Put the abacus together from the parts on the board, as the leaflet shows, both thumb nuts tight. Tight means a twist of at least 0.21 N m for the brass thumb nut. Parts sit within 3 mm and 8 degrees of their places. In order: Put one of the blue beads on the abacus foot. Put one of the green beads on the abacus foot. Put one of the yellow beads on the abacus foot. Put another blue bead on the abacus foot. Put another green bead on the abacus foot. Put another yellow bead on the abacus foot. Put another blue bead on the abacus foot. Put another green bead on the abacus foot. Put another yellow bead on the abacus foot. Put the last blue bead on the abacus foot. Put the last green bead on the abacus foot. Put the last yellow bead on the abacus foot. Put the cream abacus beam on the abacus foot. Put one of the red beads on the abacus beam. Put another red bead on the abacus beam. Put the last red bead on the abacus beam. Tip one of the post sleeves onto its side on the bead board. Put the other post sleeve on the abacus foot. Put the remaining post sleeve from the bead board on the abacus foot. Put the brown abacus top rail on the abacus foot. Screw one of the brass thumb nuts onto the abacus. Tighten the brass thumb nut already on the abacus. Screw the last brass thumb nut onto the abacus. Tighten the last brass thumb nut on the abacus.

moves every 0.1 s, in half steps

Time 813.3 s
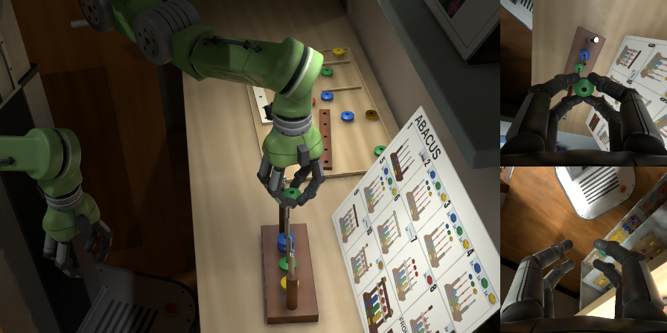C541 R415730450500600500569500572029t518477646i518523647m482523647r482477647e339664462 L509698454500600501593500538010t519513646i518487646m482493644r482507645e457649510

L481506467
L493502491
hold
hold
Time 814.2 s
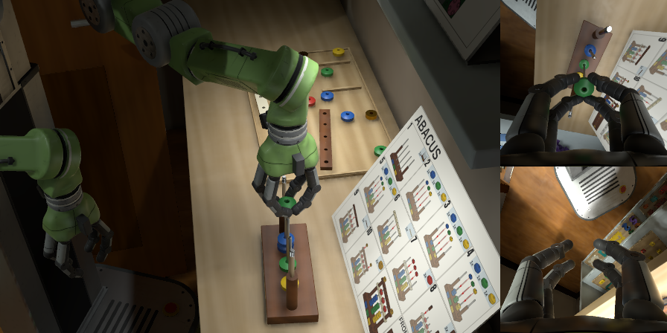C541 R415730450500600500569500572029t518477646i518523647m482523647r482477647e339664462 L507698451500600500593500538010t519513646i518487645m482493644r482507644e457648508

Li501515493m501505498r501494497
Li501515493m501505498r501493497
L498502502i501515493m501505498r501493497
L500518500i501515493m501505498r501493497
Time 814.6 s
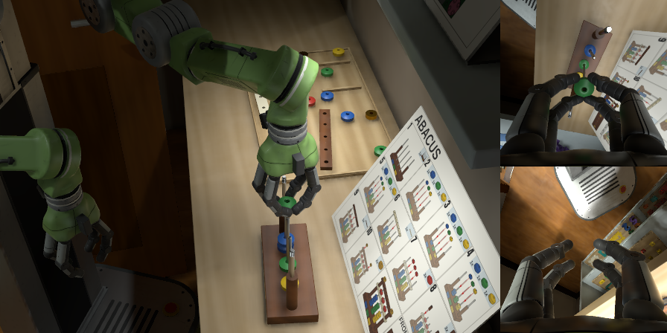C541 R415730450500600500569500572029t518477646i518523647m482523647r482477647e339664462 L507699451500600500593500538010t519513646i518487645m482493644r482508644e457648508

L500536500500500498500i501515493m501505498r501493497
L500540500t498489495i501515493m501505498r501493497
L498540502i501515493m502505498r502493497
L500550502i502515493m502505498r502494497
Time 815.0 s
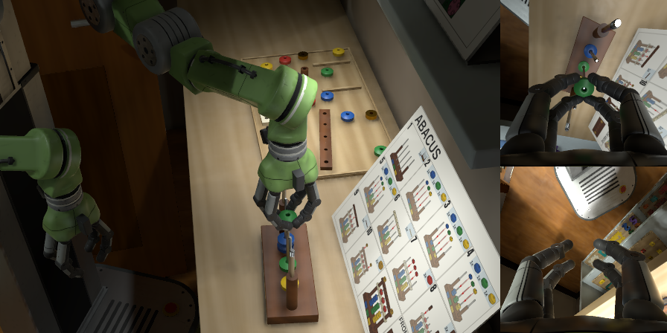C541 R415730450500600500569500572029t518477646i518523647m482523647r482477647e339664462 L508708450500600500593500538010t519513646i518487645m482493644r482507644e457652508

L499566504i502515493m502505498r502494497
L500578502i502515493m502505498r502494498
L498582502i502515493m502505498r502494498
L497570504i502515493m502505498r502494498
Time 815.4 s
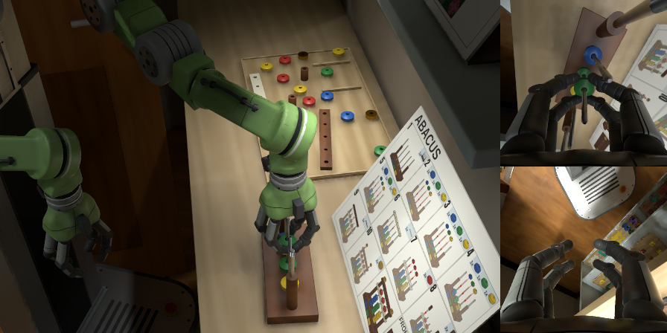C541 R415730450500600500569500572029t518477646i518523647m482523647r482477647e339664462 L508724451500600501593500538010t519513646i518487645m482493644r482507644e457658508

L499550504i502515493m502505498r502494497
L499528504i502515493m502505498r502494497
Li502515493m502505498r502494498
Li502515493m502505498r502495498
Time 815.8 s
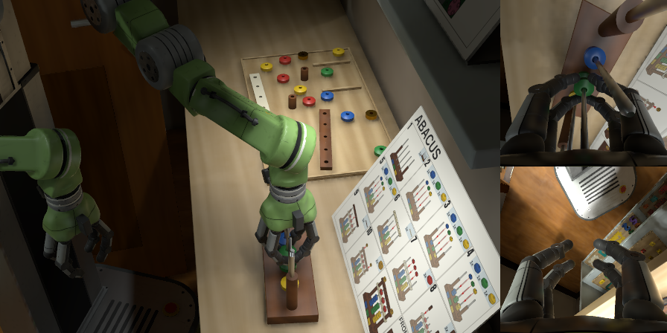C541 R415730450500600500569500572029t518477646i518523647m482523647r482477647e339664462 L508729451500600500593500538010t519513646i518487645m482492644r482507644e457661508

Li502515493m502505498r502495498
Lt499492496i501512495m501504499r501496498
L498498502t500497499i500504499m500501500r500498500
L498496502t500501500i500499500m500499500r500501500
Lt500501500i500499500m500499500r500501500
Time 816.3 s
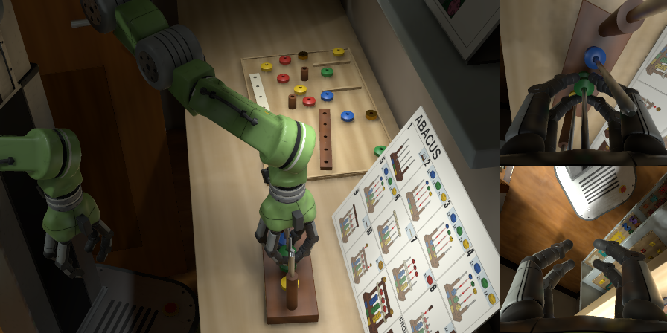C541 R415730450500600500569500572029t518477646i518523647m482523647r482477647e339664462 L508729450501600500593499538013t519514646i518486646m482492645r482508645e456661508

L499492504t499502500i500498500m500498500r500502500
L499470504t499502500i500498500m500497500r500503500e500496500
L499438504t500505500i500495500m500491500r500509500e500488500
L498402502t500511500i500489500m500484501r500517501
